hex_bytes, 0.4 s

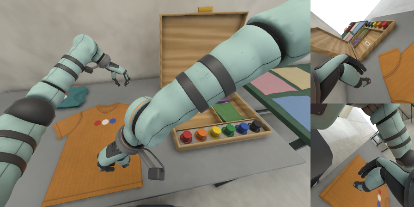R -102 351 96, 0 100 0, -99 0 -16, 20, tips 13 23 104, 17 55 105, 3 56 105. L -164 351 468, 0 100 0, -99 0 -17, 20, tips 12 -23 105, 18 -56 106, 4 -56 105. Base. Head 0 35. Camera 508, 0 72 69, 100 0 0

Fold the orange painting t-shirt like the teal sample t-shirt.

7FB801802800800800BF38008008008008008008008008007FB801803800800800C068008008008008008008008008007E99F27DD800800
